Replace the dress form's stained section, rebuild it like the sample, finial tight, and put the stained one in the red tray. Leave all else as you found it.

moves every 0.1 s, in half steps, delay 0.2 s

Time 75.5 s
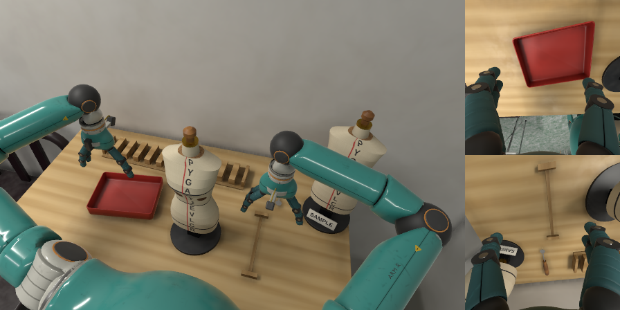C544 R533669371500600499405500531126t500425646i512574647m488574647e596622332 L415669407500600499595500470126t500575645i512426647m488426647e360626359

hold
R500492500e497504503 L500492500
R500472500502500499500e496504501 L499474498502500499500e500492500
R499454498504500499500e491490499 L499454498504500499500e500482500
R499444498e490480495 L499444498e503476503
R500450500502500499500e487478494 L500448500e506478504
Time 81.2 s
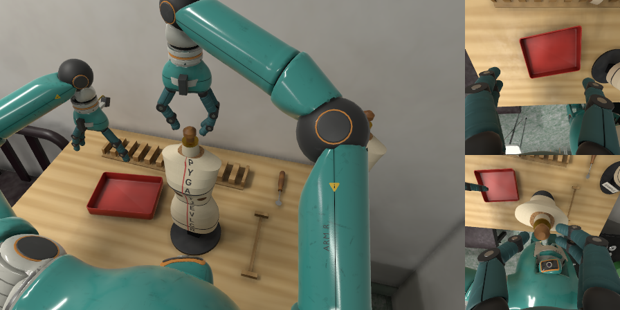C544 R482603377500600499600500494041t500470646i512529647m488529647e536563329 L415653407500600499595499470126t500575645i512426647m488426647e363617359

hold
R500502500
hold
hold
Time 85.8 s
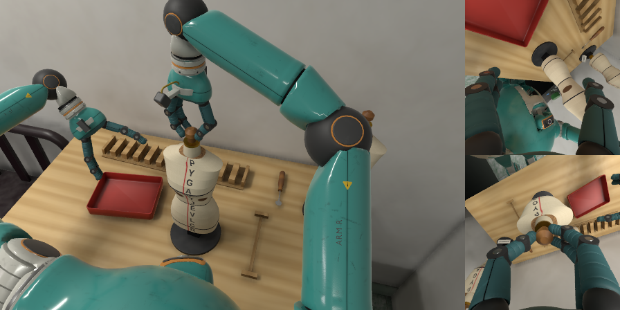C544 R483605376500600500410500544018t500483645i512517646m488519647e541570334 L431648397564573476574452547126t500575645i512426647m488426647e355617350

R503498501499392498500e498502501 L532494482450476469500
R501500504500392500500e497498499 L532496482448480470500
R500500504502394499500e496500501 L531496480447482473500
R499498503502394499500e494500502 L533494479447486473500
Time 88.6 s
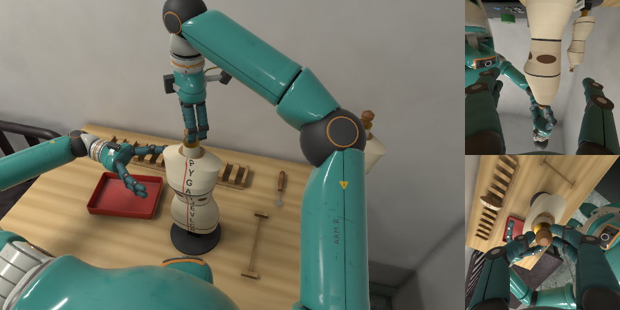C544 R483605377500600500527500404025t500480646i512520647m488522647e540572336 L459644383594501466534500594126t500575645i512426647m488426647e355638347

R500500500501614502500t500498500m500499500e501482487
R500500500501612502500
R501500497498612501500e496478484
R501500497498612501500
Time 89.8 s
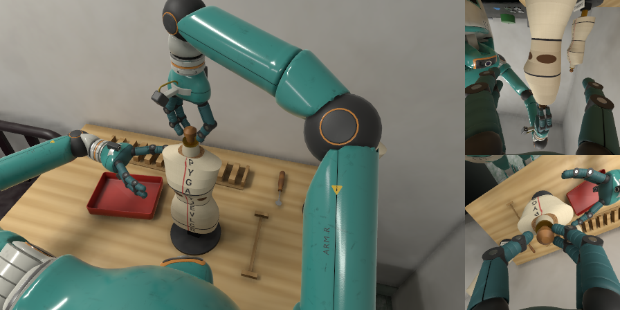C544 R483605376500600500426500567030t500476646i512523647m488523647e537559325 L459644383594501466534500594126t500575645i512426647m488426647e355638347

R500500500500612500500e499498498
R500500500500614500500
R500500500500612500500e500502504
R497498499500612500500e502504506
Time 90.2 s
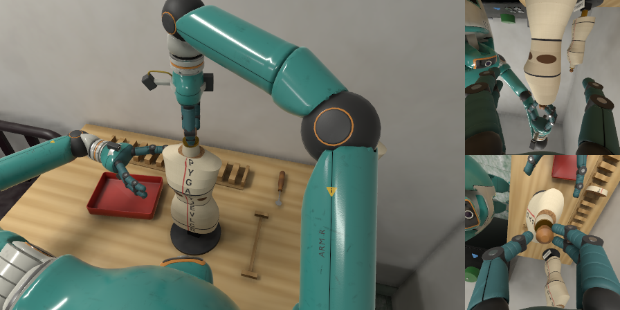C544 R483605376500600500502500600030t500476646i512523647m488523647e536557324 L459644383594501466534500594126t500575645i512426647m488426647e355638347

R498500501500614500500
R499500503500614500500e499502503
R499500503500612500500e502508510
R501502502498604501500
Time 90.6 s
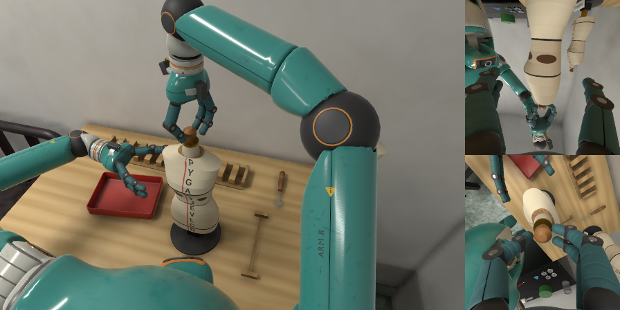C544 R482605376500600500577500564030t500476646i512523647m488523647e535557323 L459644383594501466534500594126t500575645i512426647m488426647e355638347

R500500500500566500500
R499498498500524500500
hold
hold
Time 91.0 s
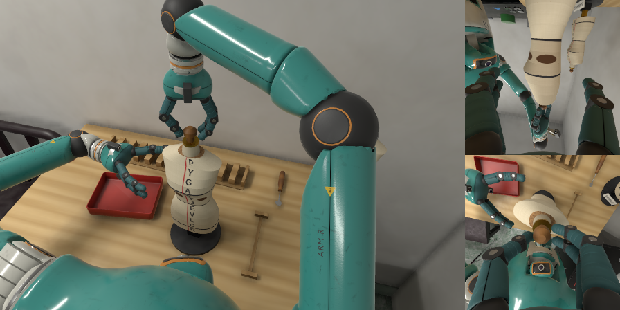C544 R482605376500600500600500508030t500476646i512523647m488523647e535557324 L459644383594501466534500594126t500575645i512426647m488426647e355638347

R501502502t500506500i500496500m500495500
R500502500500498500500i500495500m500494500e505508509
R500500500500496500500t500506500i500495500m500494500e508510510
R500500500500494500500t500499500i500499500m500494500e505508509
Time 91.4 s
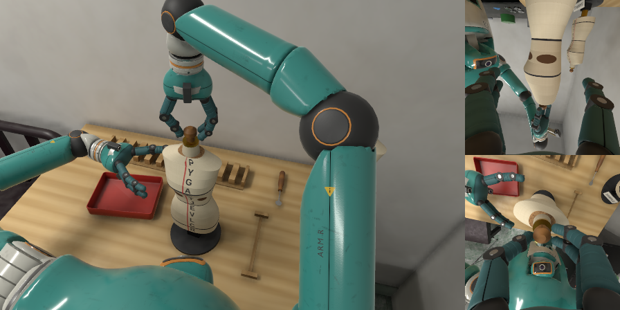C544 R482605376500600500600500508026t500479646i512521647m488521647e535557324 L459644383594501466534500594126t500575645i512426647m488426647e355638347

R500498500500484500500t500499499m500494499
R500500500500466500500t500505498i500497499m500498499
R500500500502436499500t500512496i500494498m500497498
R502500499500408500500t500514496i500492498m500496498
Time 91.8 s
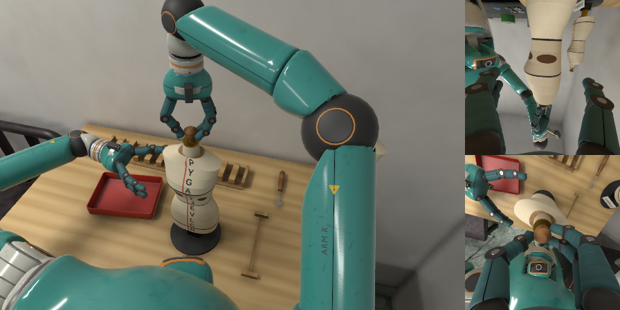C544 R482605376500600500598500517022t500479646i512520647m488515647e536559326 L459644383594501466534500594126t500575645i512426647m488426647e355638347

R502498499500394500500i500491497m500494498e510518515
R502498499500392500500t500510497e505508507
R501498497500392500500i500490497m500493498
R500498500500392500500t500510496
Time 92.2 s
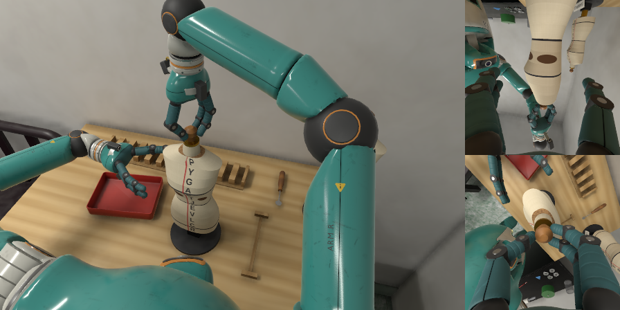C544 R482605376500600500564500576019t500482646i512520647m488516647e538563329 L459644383594501466534500594126t500575645i512426647m488426647e355638347

R503500501500392500500e507518514
R503500501500392500500
R502500499500392500500
R500500500500392500500e506518511
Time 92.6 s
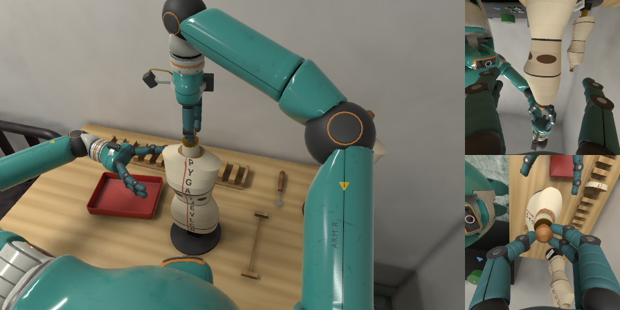C544 R483605376500600500488500599019t500482646i512520647m488516647e540566331 L459644383594501466534500594126t500575645i512426647m488426647e355638347

R500500500502390499500
R500498500502390499500e501512508
R500498500500392500500e498500501
R501500502500392500500t500511496i500489496e499494496 L500500500
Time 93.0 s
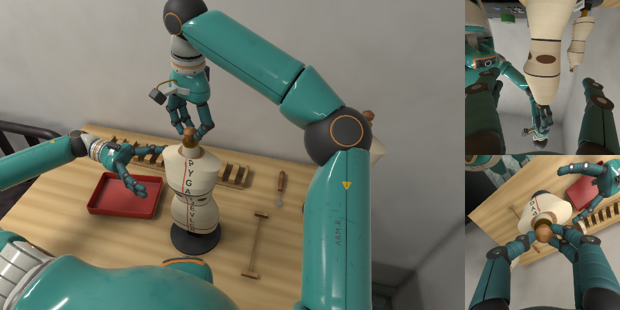C544 R483605376500600500419500558019t500482646i512520647m488516647e541570334 L459644383594501466534500594126t500575645i512426647m488426647e355638347

R501500502500392500500t500513495i500488496m500492497
R500498500499392498500e496500500
R501498502501392497500i500487496e497500499
R498498501502392499500e501500497
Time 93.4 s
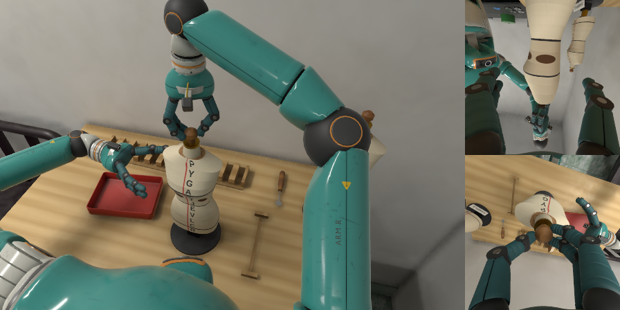C544 R483605376499600500402499481018t500482646i512520647m488515646e541571335 L459644383594501466534500594126t500575645i512426647m488426647e355638347

R498500501500392500500e497498499
R500498500500392500500e498500501
R500498500500392500500e497496499
R500498500500390500500
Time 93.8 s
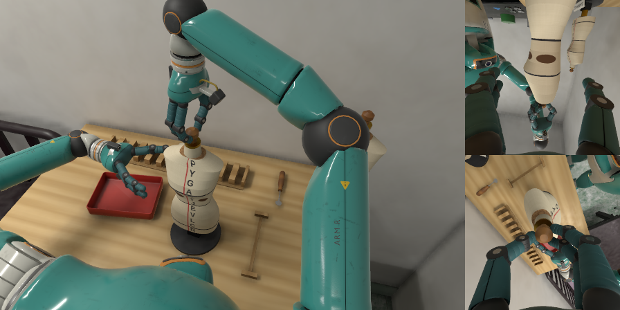C544 R483605377500600500447500415018t500482646i512520647m488515646e540571335 L459644383594501466534500594126t500575645i512426647m488426647e355638347

R500498500502392499500e500500500
R498498501502392499500e497498499
R497498499500392500500
R500500500500398500500e498514511
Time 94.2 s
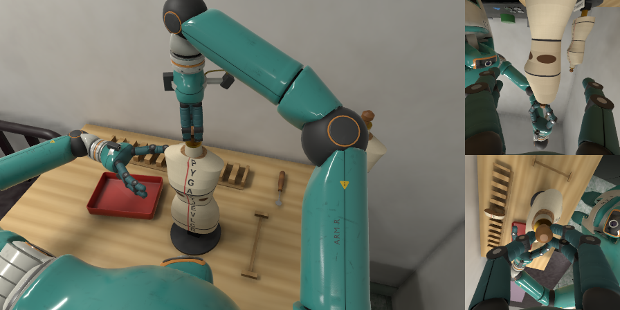C544 R483605377500600500526500403018t500482646i512520647m488515646e540571335 L459644383594501466534500594126t500575645i512426647m488426647e355637347

R500500500502436499500
hold
hold
R500500500500500500500
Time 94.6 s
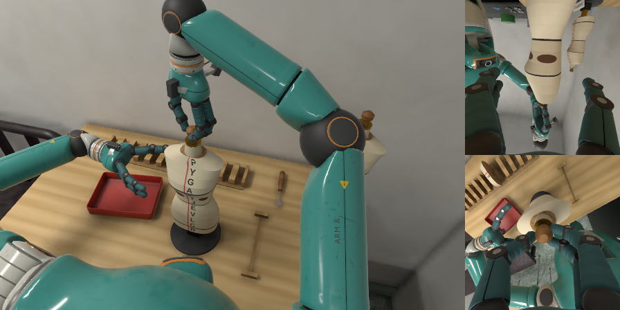C544 R482605377500600500575500434018t500482646i512520647m488515646e540573336 L459644383594501466534500594126t500575645i512426647m488426647e355637347

Rt500510497i500490497m500494498
R500500500500502500500t500503499i500497499m500498499
R500500500500512500500t500499500i500501500m500501500
R501498502500550500500t500498500i500502500m500502500
R501498504498592501500t500497500i500503500m500503500e500484487
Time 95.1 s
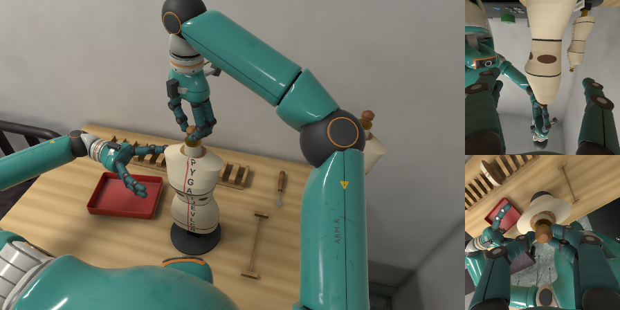C544 R482605377500600500574500433020t500481646i512520647m488516646e540573336 L459644383594501466534500594126t500575645i512426647m488426647e355638347

R503500503498610501500t500496500i500504500m500504500
R504500500500612500500t500496500m500505500
R503500501500612500500i500500499e503484486
R502500499498614501500t500499499
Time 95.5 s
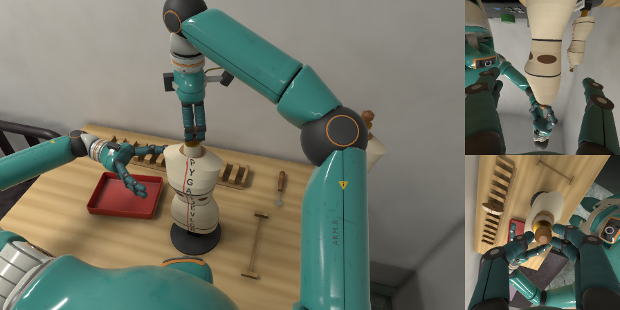C544 R483605377500600500516500401027t500478646i512524647m488520647e540570335 L459644383594501466534500594126t500575645i512426647m488426647e355638347

R502500499498612501500e498478484
R502500499500612500500i500499500
R501498497500614500500
R501502497498614501500e494480485
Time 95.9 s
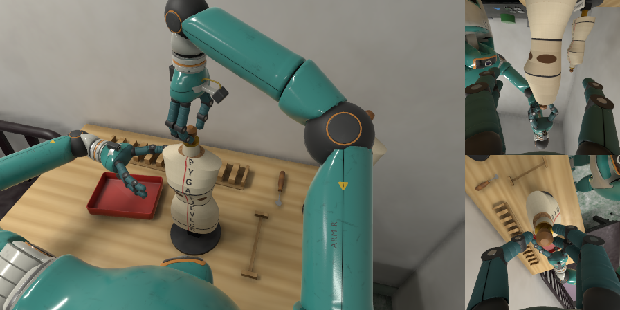C544 R483605377500600500436500423030t500476645i512523646m488523647e540566332 L459644383594501466534500594126t500575645i512426647m488426647e355638347

R500500500500612500500
R499498498500612500500e488476479 Le500500500
R500506500498614501500
R499500498500614500500e489480481
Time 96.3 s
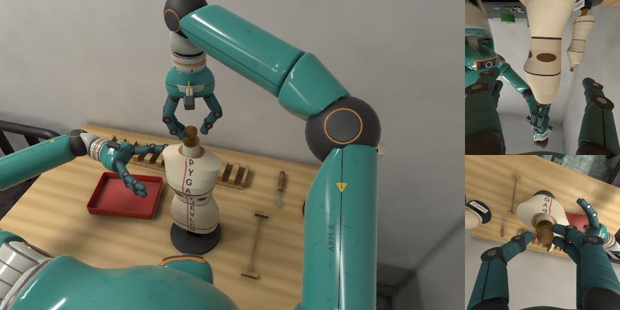C544 R483605377500600500400500498030t500476645i512523646m488523647e538562328 L459644383594501466534500594126t500575645i512426647m488426647e355637347

R499496496500610500500
R499500498500608500500
R499500498500610500500e499498498
R498500501498612501500
